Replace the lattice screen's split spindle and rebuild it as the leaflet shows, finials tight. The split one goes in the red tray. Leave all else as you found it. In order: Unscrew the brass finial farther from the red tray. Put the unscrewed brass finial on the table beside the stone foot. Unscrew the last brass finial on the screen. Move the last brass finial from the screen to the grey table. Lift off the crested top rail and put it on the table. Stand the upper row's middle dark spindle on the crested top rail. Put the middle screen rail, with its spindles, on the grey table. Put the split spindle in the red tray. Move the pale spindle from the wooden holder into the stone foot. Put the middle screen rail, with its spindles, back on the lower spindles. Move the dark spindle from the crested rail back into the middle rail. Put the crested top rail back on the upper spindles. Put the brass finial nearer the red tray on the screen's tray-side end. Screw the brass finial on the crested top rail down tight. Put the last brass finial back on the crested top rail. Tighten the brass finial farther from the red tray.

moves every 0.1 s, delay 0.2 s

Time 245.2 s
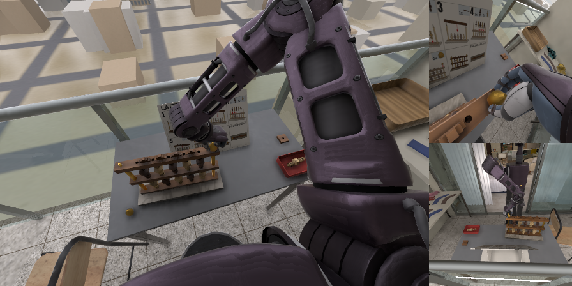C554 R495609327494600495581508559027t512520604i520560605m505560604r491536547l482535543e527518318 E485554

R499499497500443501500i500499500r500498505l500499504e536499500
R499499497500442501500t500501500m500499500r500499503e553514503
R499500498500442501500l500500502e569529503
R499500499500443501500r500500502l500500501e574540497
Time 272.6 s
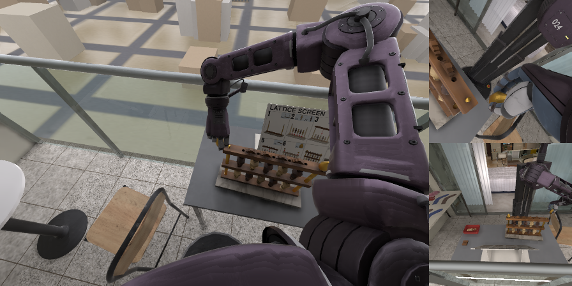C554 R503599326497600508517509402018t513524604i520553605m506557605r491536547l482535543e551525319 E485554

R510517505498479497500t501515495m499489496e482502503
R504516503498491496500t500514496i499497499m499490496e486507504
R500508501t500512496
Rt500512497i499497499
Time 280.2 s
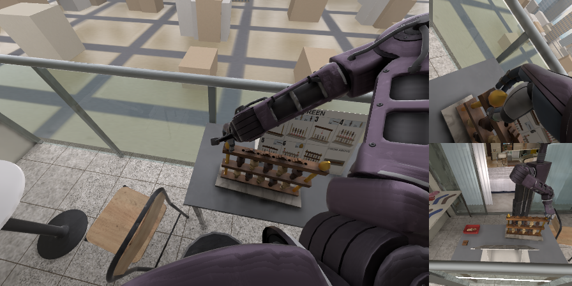C554 R509609328503600491471510595036t513515604i519564605m505564605r491534554l482533549e574530311 E485554

R498500499500454501500
R499499500500458501500e501491497
R499498501500463501500e504507499
R499499500500465501500e506524501
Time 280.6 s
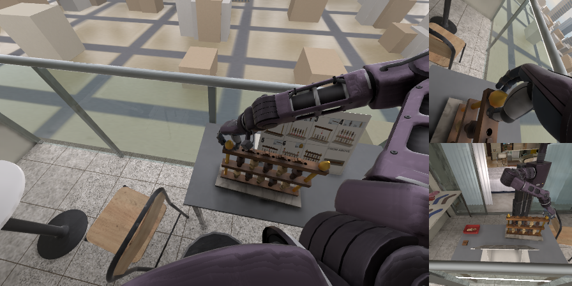C554 R509609328508600495415509551036t513515604i519564605m505564605r491534555l482533550e583532305 E485554

R500500499500459500500e503529504
R500500499500452500500
R499500499500447500500
R498500499500444500500
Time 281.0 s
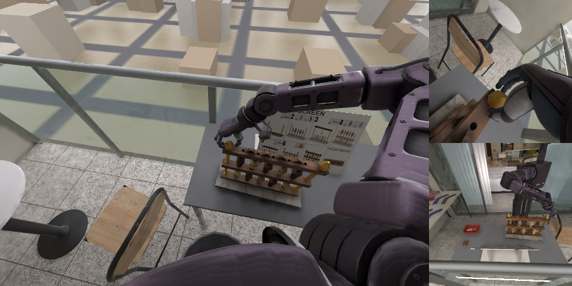C554 R510609329509600500400509498036t513515604i519564605m505564605r491534555l482533550e584539306 E485554

R499500498500442501500e468503522
R500500498500442501500e464493521
R500499499500442500500e458483520
R499499500501443499500e453474517
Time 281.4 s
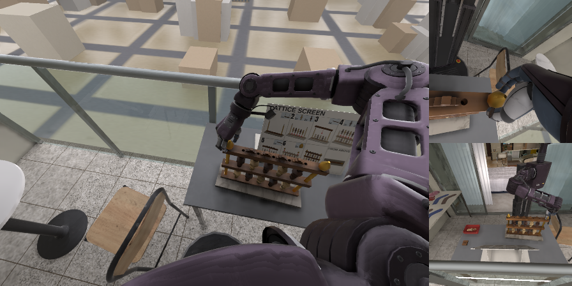C554 R510609328505600506432508428036t513515604i519564605m505564605r491534555l482533550e575543313 E485554

R500499500501442499500e450469513
R501500500501441499500e451467507
R501500500501442499500e455469502
R501499500501442499500e462474499
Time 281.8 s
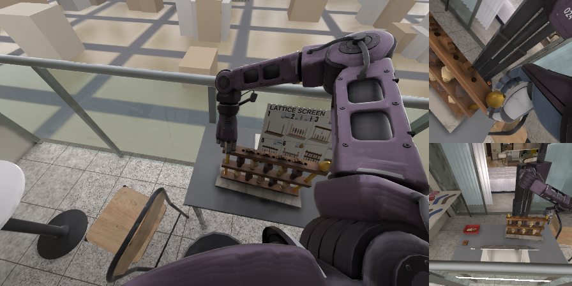C554 R510609329499600507509507401036t513515604i519564605m505564605r491534555l482533550e556534320 E485554

R500499500501458500500e477483498
R500499500501480500500
hold
R500499499500499499500
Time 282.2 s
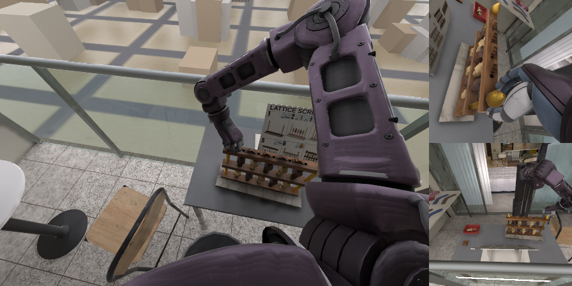C554 R510609329494600505572508431036t513515604i519564605m505564605r491534555l482533550e542524321 E485554

hold
Rm500499500
Rt500504500i500491500m500495500
hold
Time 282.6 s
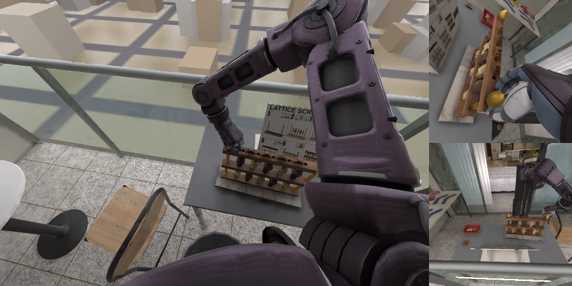C554 R510609329494600505579508439036t513515604i519564605m505564605r491534555l482533550e540523321 E485554

Rt500504500i500496500m500495500
Rt500503500i500497500m500495500
Rt500503500i500501500
Rt500503500
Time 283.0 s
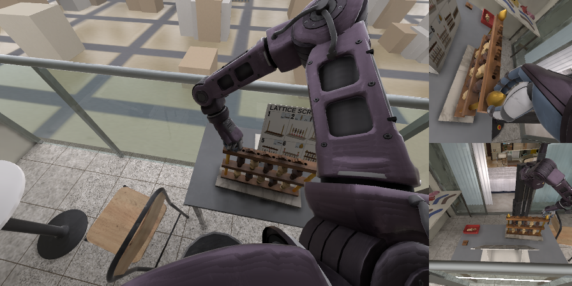C554 R510609329494600505579508439027t513519604i519557605m505559605r491534555l482533550e541523321 E485554

Rt500510498i500496499m500495498
Rt502524492i499488497m500489495r500500498l501500498
Rt502526490i499487496m500487494
Rt503530487i498485495m500485493r500500497
R499500499500515500500t504534483i498483493m499482491l501500498
R499500498501538500500t504535483i497482494m499481491r500500498e513505500
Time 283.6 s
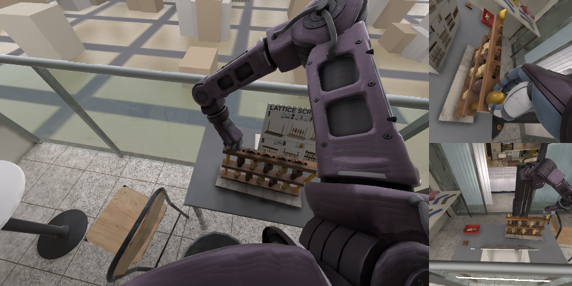C554 R510609329494600505579508439021t513522604i520556605m505556605r492534554l482533548e541524321 E485554

R499500498501553500500t505532485i497484494m499483492r500500498l500500498e521506499
R499500498500558500500t505530487m500484493r500500498l500500498
R499500498500559501500t505529487i498485495m500485494r500500498e542517496
R499500497500559500500t505528488i498486495m500486494r500500498l500500498e553526492
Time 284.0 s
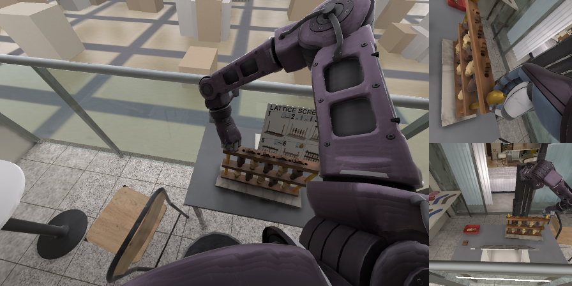C554 R510609329497600507544508410019t511523604i520555605m505555605r492534552l483533546e545525320 E485554

R499500497500558500500t505525490i498487496m500488495r500501498e555529487
R500500498500558500500t505522492i498490497m499490496l500501499e552526482
R500500498501558500500t505519494i499491498m499491497r500501498l500501499e548520478
R499500497501559500500t505517495i499492498m500492497
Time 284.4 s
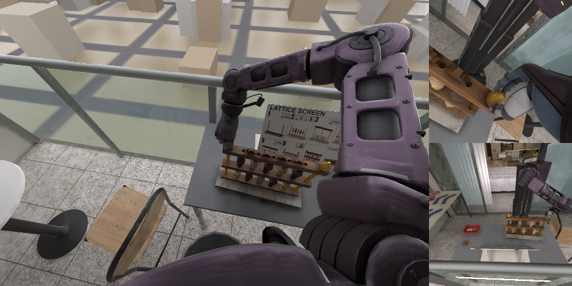C554 R510609329504600507461508408020t512522604i520555605m505555605r492534549l482533544e564534317 E485554

R499501498500556500500r500501499l500501499e532503478
R499501498500553500500t504516495
R499500498500548500500t505520493i498491497m500491496
R499500497500545501500t505522493i498489497m500490496r500501499e515499487
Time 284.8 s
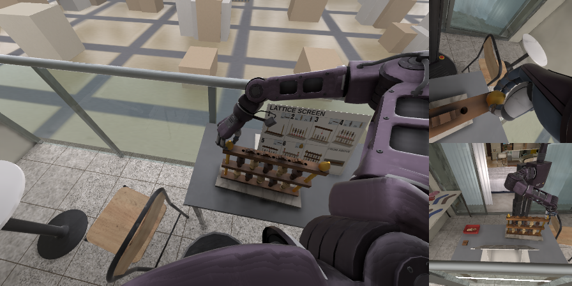C554 R509609329508600502406509468020t512522604i520555605m505555605r492535547l482534543e581539309 E485554

R499500497500543500500t505525491i498488496m500488495e516515489
R499501497500543500500t506527489i498487495m500487494e511526493
R499501497500547500500
R499500497501551499500t506526490
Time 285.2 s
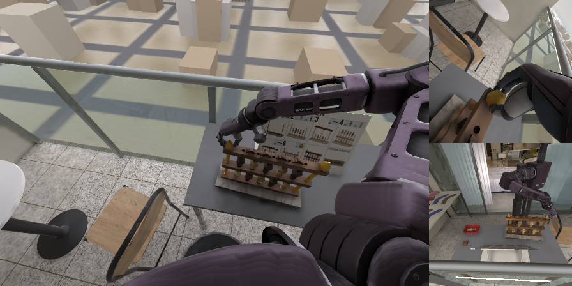C554 R509609329508600497406508533020t512522604i520555605m505555605r492536547l482535543e587539303 E485554

R498500498501554499500t506527489i498486495
R497501498500557500500t506529487i498484494m499484493e469500525
R497501498500557500500t506531486i498483494e456481530
R496501498500555500500t506532485m500484493e439454530
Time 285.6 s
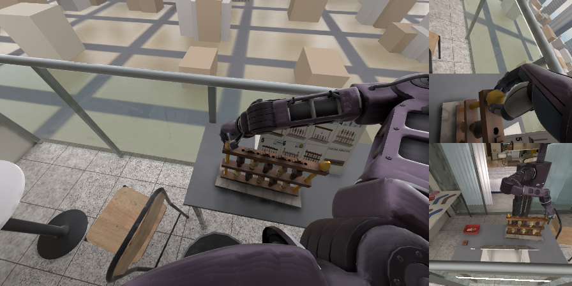C554 R509609329504600493451509587020t513523604i519556605m505555605r492536547l482535543e585545306 E485554

R497500498500556499500i498482494e429442523
R498500499500558499500i498483494e430451514
R498500499500559498500t507530486e434460505
R498500499500555499500t507528488i498485495m499485493e441466498
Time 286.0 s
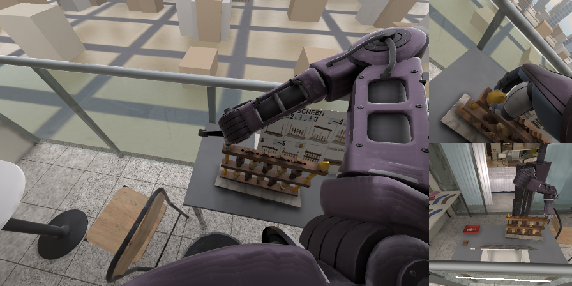C554 R509609329496600492530509595020t512523604i520556605m505556605r492536547l482535543e561530318 E485554

R498500500500535500500t506526489i498486495m499486494e464479496
Rt505524491i498486496m500487495
R498500500500502500500t505523491m501488495
R498500500
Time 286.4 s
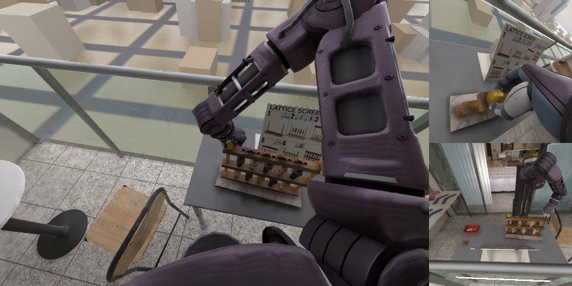C554 R510609329493600496586508551020t513523604i520556605m504555605r492536547l482535543e540517318 E485554

Rt503518494i499490497m500491496
Rt501506499i499496499m500497499
R498500501500498500500t500499500i500501500m500501500
R498500500500497500500t500497500i500503500m500503500
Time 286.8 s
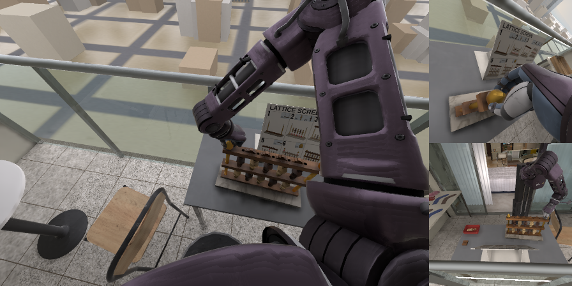C554 R510609329493600496587508549020t514523604i520557605m505555605r492536547l482535543e539517318 E485554

R498500500500492500500t500495500i500505500m500505500
R498500500500474500500t500492500i500508500m500508500r500499503l500499503
R499500500500454500500t500495500i500505500m500507500
R499500498500444500500i500501500m500504500r500498506l501498505e536502495
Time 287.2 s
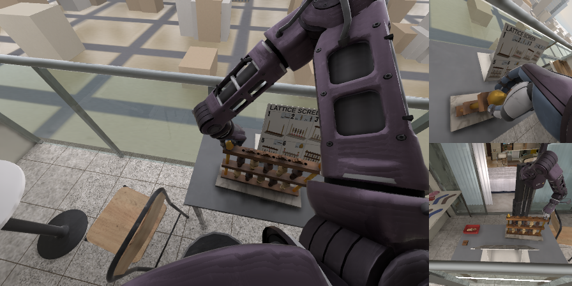C554 R510609329493600495582508557029t513519604i520561605m505560605r492536547l482535543e540516318 E485554

R499499497500442500500i500499500m501500500r500499503l500500503e557519495
R498499498500442501500l500500503e574536490
R499500499500442501500r500500502e578545482
R500500499501444500500r500500503e568545476
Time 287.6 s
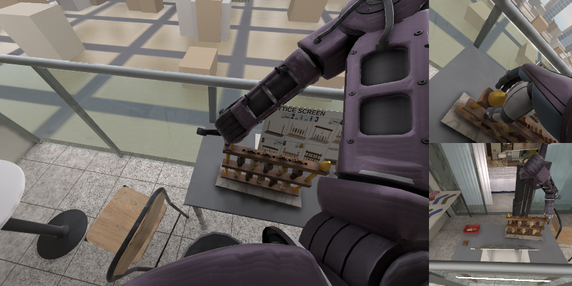C554 R509609329499600491516509598036t513515604i520564605m505565605r492534552l482533548e554519316 E485554

R499499498501445500500r500500502l500500501e553535474
R499499499501448501500r500500502l501499501
R499500499500452501500
R498499499500455501500
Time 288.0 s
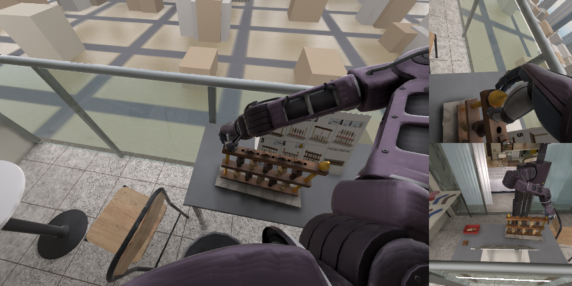C554 R509609328505600492447509584036t513515604i520564605m506564605r492534554l482534549e581535308 E485554

R498499500500460501500e499493499
R498499501500463501500e504511500
R499500500500462500500e505527502
R501500499500455500500
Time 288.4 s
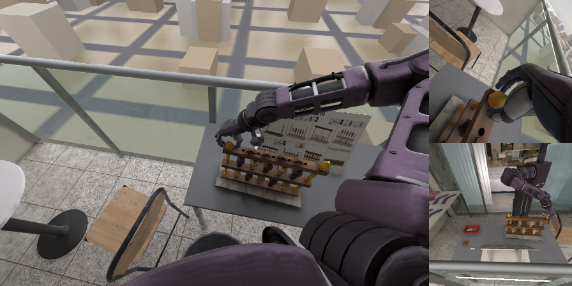C554 R509609329508600497405509529036t513515604i520564605m506564605r492534555l482533550e584532305 E485554

R501500498500449500500
R499499498500445501500
R498499498500444500500
R499500499500442500500e465502523
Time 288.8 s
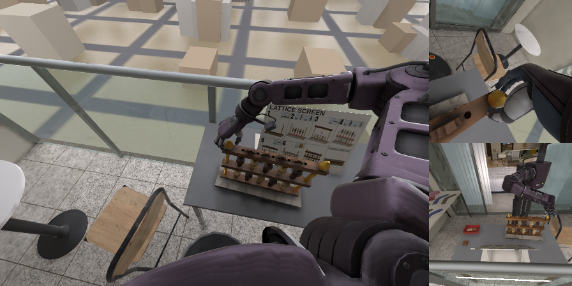C554 R510609329508600503407509463036t513515604i520564605m506564605r492534555l482533550e582541308 E485554

R499500499500442500500e460490522
R499500499500442500500e456478519
R500500499501441499500e450470516
R500499500501442499500e452467510
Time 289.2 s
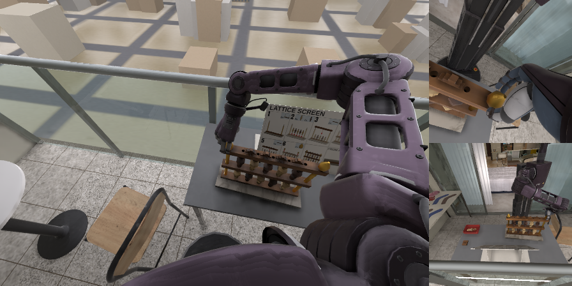C554 R510609328503600507455507411036t513515604i520564605m506564605r492534555l482533550e569543316 E485554

R501499500501442499500e452467505
R501499500501441499500e456470501
R501499500501446499500e467477498
R500499500501466499500
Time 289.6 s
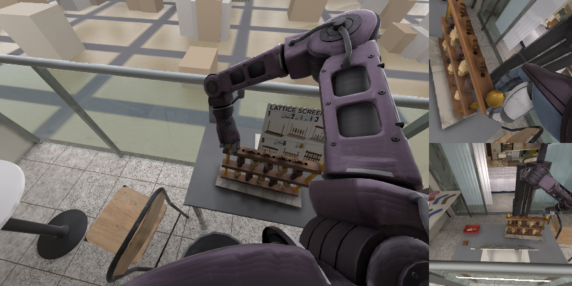C554 R510609329496600507537508408036t513515604i520564605m506564605r492534555l482533550e550530321 E485554

R500499500500487500500
R500500500500498500500
R500500499
Rt500505500i500495500m500495500
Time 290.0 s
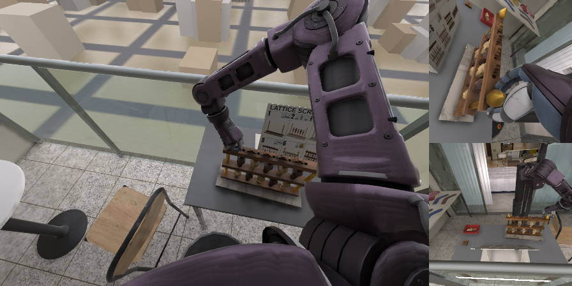C554 R510609329493600505578508438036t513515604i520564605m506564605r492534555l482533550e541524321 E485554

Rt500509500
Rt499504500m500495500
Rt499503500i500496500m500495500
Rt500497500i500496500m500496500
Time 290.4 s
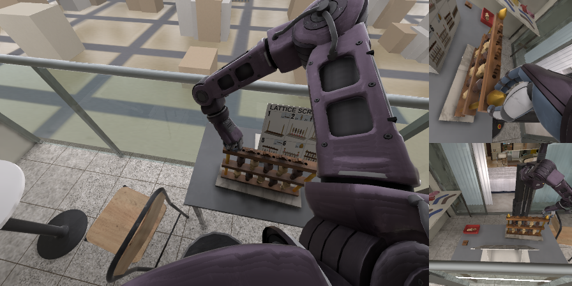C554 R510609329494600505578508438027t513520604i520559605m506560605r492534555l482533550e541524321 E485554

Rt501514497i499493499m499494498r500500499
Rt504535484i498484494m499485492r500500498l500500498
Rt508549468i497475488m498476486
R499499498500503500500t508548467i497475487m499476486r500500497
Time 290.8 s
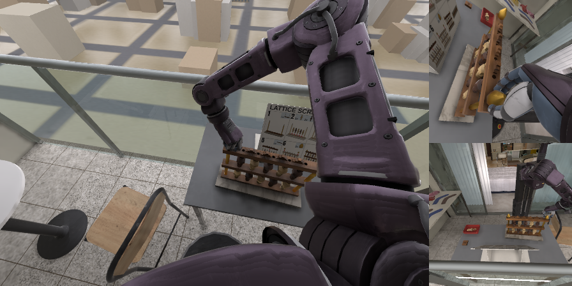C554 R510609329494600505578508438022t513521604i519556605m505556605r492534555l482533550e541524321 E485554

R500499498501523500500t507548466i497473487m498473485l501500498e506501500
R500500498501545500500t506545470i496475489m498475487r500500498
R499500497500556500500t505542475i497478491m499478489r500500498l501500498e524507499
R499500497500559500500t505536481i497483493m499482492r499500498l500500498e535513497
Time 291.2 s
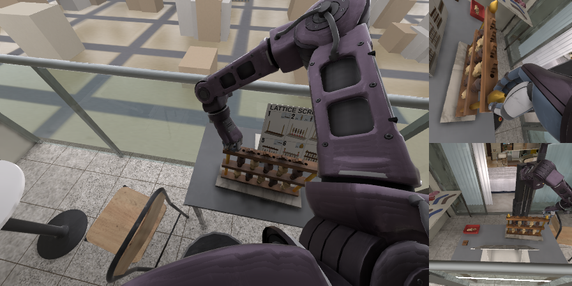C554 R510609329495600506570508429019t513524604i520554604m505556604r492534552l482533548e542524320 E485554

R499500497500559500500t504530487i497488495m499486494r499500498e547521494
R498500497500558500500t504522492i498491497m499490496r500500498l500500498e553527490
R498500498500558500500t503514496i500495498m499494498r500501498e554530485
R498500498500559500500t503510498i499497499m499495499r500501498l500501499
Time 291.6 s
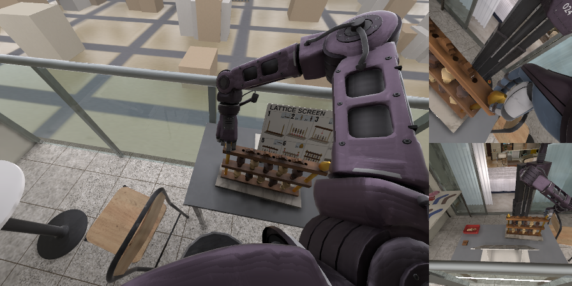C554 R510609329501600508494508401019t511523604i519554605m505556605r492534550l483533545e556530319 E485554

R499500498501559500500t502510498l500501499e544513477
R499500499501558500500t503516496i499493499m500492498r500501499
R499500499500555501500t504526491i498488497m500487495l500501500e533505477
R499500499500550501500t505534484i498483494m499482492r500501500
